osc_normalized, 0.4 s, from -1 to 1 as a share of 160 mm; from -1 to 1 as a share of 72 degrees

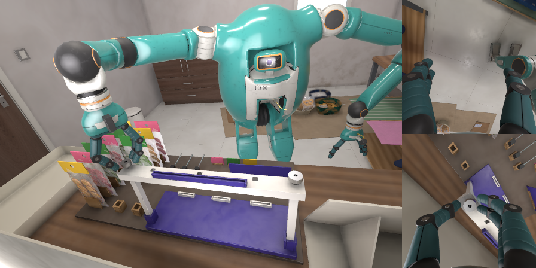R 525 -462 1022, 0 -2 -100, -64 77 -1, 30, tips 0 -24 145, 12 23 146, -12 23 147. L 117 364 589, 0 0 -100, -1 -100 0, 126, tips 0 75 145, 12 -74 147, -12 -74 147. Base. Camera 909 -218 1298, -85 -10 -52, -1 98 -18

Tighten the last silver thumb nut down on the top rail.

[0.001, 0.006, 0.001, 0.001, 0.006, 0.534, 0.68, 0.000, 0.032, 0.000, 0.000, -0.026, 0.000, 0.000, -0.041, 0.000, 0.000, 0.000, 0.000, 0.000, 0.000, 0.000, -1.00, 0.000, 0.000, 0.000, 0.000, 0.000, 0.000, 0.000, 0.000, 0.000, 0.000, 0.000, 0.000]
